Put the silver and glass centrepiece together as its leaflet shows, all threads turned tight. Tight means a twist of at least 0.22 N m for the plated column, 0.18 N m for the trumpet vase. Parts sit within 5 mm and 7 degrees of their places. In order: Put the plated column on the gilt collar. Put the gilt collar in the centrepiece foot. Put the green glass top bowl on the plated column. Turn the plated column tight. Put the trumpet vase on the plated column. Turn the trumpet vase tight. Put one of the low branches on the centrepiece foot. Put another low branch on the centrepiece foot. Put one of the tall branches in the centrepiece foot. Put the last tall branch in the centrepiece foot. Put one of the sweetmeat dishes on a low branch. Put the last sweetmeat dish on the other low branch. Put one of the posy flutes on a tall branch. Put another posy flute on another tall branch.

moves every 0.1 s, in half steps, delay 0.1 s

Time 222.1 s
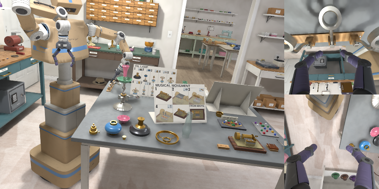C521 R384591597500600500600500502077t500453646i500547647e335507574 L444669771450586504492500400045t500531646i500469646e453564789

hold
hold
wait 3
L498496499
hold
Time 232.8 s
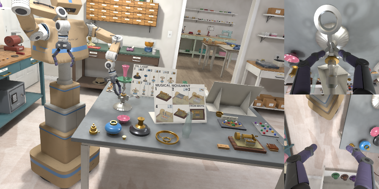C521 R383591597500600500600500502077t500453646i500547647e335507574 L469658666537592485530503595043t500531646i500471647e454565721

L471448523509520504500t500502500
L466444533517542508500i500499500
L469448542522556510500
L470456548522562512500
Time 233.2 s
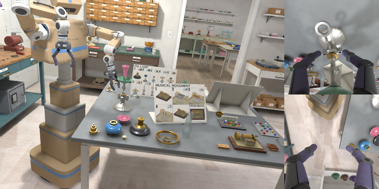C521 R383591597500600500600500502077t500453646i500547647e335507574 L463647671531594486548498588055t500536646i500464646e457557724

L472464554522566512500
L473472558520568513500e515464544
L477480563517566514500e515468550
L480486566515566514500
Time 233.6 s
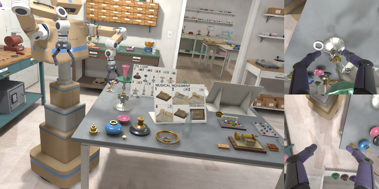C521 R383591597500600500600500502077t500453646i500547647e335507574 L457641682517598488583492556055t500536646i500464646e461549733

L480490568513568515500
L483494570511568516500
L483498572507568517500
L486502573505566517500
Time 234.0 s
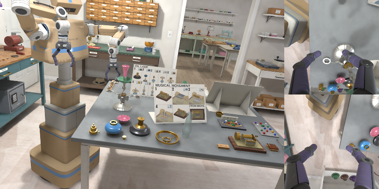C521 R383591597500600500600500502077t500453646i500547647e335507574 L452639696502600492599499510055t500536646i500464646e463545746

L485504575503566516500
L486506573499566517500
L486508573497566518500
L486508575495566518500e492500552
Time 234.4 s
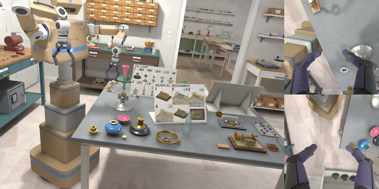C521 R383591597500600500600500502077t500453646i500547647e335507574 L449641711487599495592510463055t500536646i500464646e464545760

L485508575493566519500e491500548
L485508577491568519500e494500550
L486510575487566518500
L487512577485566519500e489518549
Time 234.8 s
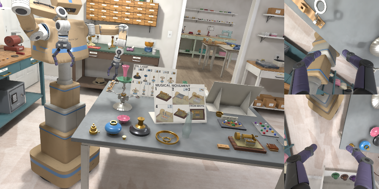C521 R384590597500600500600500502077t500453646i500547647e335507574 L446643727472596498563517424055t500536646i500464646e462546772

L487514577483564520500
L486512575481562520500
L486512575477560521500e487518535
L487516570477558521500e488520524
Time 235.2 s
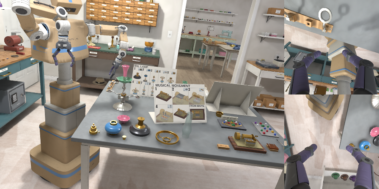C521 R384591597500600500600500502077t500453646i500547647e335507574 L443646743459591501521511403055t500536646i500464646e459549782

L489524555484544515500e496524509
L492528531490526509500e504518493
L496526514495512504500e505518490
L497520503e505518490
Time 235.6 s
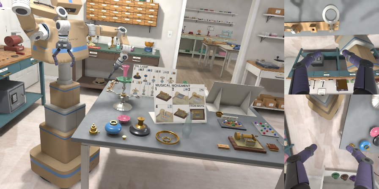C521 R384591597500600500600500502077t500453646i500547647e335507574 L441651753450586504493500400055t500536646i500464646e457553785

L498510501
hold
hold
hold
hold
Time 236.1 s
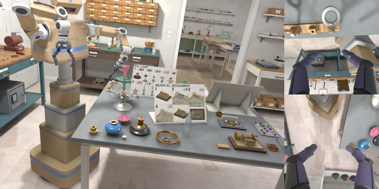C521 R384591597500600500600500502077t500453646i500547647e335507574 L441654753450587504492500400055t500536646i500464646e457555785

L498498499
L497496497
L496496495
L497496497
hold
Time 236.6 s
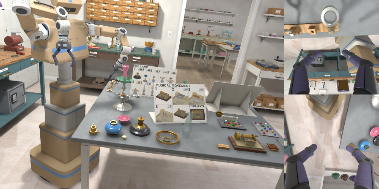C521 R384591597500600500600500502077t500453646i500547647e335507574 L441654752450587504493500400055t500536646i500464646e457555785

hold
L498518501t500491500i500509500
L498538501t500488500i500512500
L498548501t500488500i500512500e503538482
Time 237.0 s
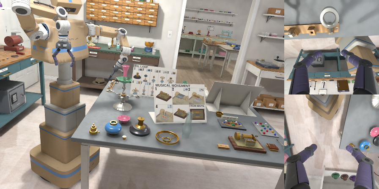C521 R384591597500600500600500502077t500453646i500547647e335507574 L441656752450587504492500400046t500531646i500468647e457556784

L498548501t500497499i500505499e500540485
L498548501t500488497i500518495
L500546500500498500500t500497500i500505499
L498542501t500488497i500517495
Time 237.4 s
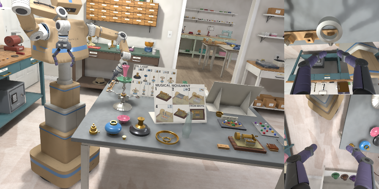C521 R384591597500600500600500502077t500453646i500547647e335507574 L441667752450586504492500400019t500519644i500483644e458564780

L498540499t500504502i500494503
L498530499
L498522501
L498510501
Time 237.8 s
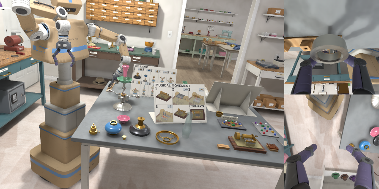C521 R384591597500600500600500502077t500453646i500547647e335507574 L441675752449586504493500400023t500521646i500481646e458569776

L498502501i500498500
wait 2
Lt500495500i500505500
hold
L498498501t500495500i500505500
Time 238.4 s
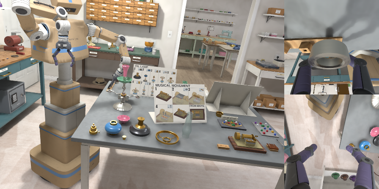C521 R384591597500600500600500502077t500453646i500547647e335507574 L441676752450586504493500400025t500521646i500479647e458570776

Lt500495500i500505500
Lt500495500i500505500
Lt500495500i500505500
Lt500499499i500501499
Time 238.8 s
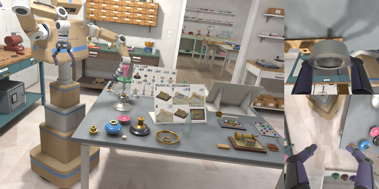C521 R384591597500600500600500502077t500453646i500547647e335507574 L441676752450586503493500400012t500514646i500486647e458570776

Lt500489495i500516493
Lt500480489i500530483
Lt500473485i500538476
hold
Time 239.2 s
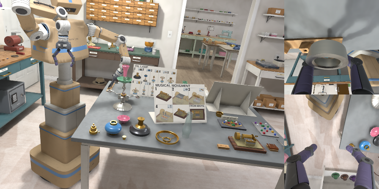C521 R384591597500600500600500502077t500453646i500547647e335507574 L441676752450586504493500400007t500512645i500488646e458570776

hold
L498492501t500475486
L498484501
L500478500
L498476501
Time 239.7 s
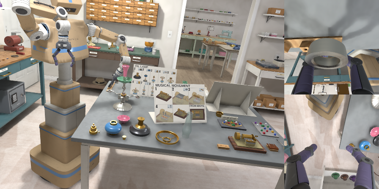C521 R384591597500600500600500502077t500453646i500547647e335507574 L441675752450586504493500400007t500512645i500488646e458570776

L498474499
L498476499
L498482501
L498488501
